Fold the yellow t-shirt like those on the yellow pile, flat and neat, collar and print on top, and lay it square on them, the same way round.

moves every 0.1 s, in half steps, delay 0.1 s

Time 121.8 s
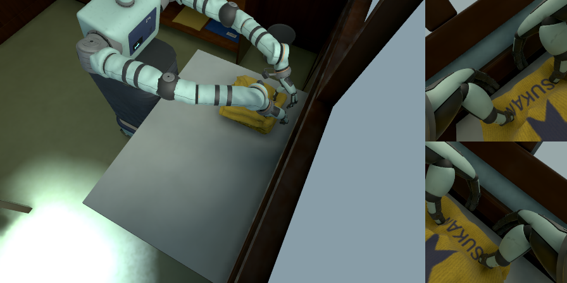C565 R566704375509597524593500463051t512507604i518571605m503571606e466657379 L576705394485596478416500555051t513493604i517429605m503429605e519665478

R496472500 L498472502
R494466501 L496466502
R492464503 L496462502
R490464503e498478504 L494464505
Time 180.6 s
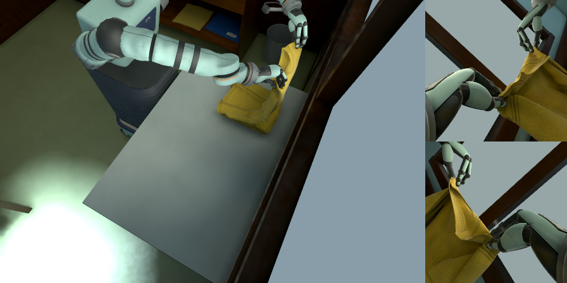C565 R554648372550587506586450511000t511533605i518544606m504545607e441605374 L577648414519581445473558577000t513468606i519456606m503457607e518616514

R516510484500496498500 L516510482500502500500
R515514486500496498500 L510514483500504500500
R509518491500494498500 L504520485500504498500
R505524493500492500500 L503524488500504498500
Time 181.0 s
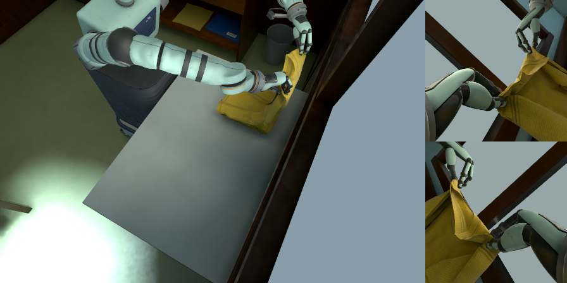C565 R558651368549587508585450515000t511533605i518544606m504545607e445610373 L581651410517581445475558577000t513468606i519456606m503457607e520620508

R502526496500492500500 L499526488500504500500
R500526498500492498500 L495526490500504500500
R496518502500490498500m501481488 L489518491498504500500
R493510509500490500500 L483510492498506500500
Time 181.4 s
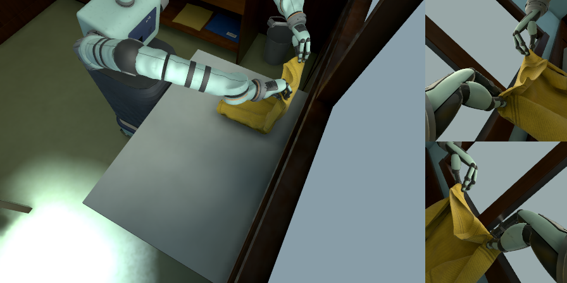C565 R559657367549586511584450520000t512533605i518544606m504545607e448616370 L581658407516581444478558578000t513468606i519456606m503457607e522625505

R490506519500492500500 L475504493500506500500
R487504528500492500500 L469502493500506500500
R483502530502492500500 L465500496500506500500
R481502530502492500500 L465502496
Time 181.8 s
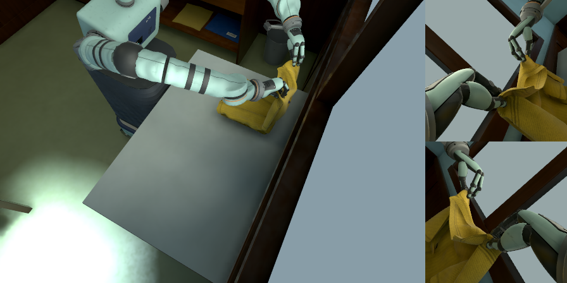C565 R558659372548587515583450526000t512532605i518544606m503545607e447617368 L576659405513581443481558579000t513468606i519456606m503457607e523626506

R483502528500492500500 L466502498500504500500
R483504526500494500500 L468504499500506500500
R480504522500496500500 L470504501
R480504522500496500500 L470504503500504500500
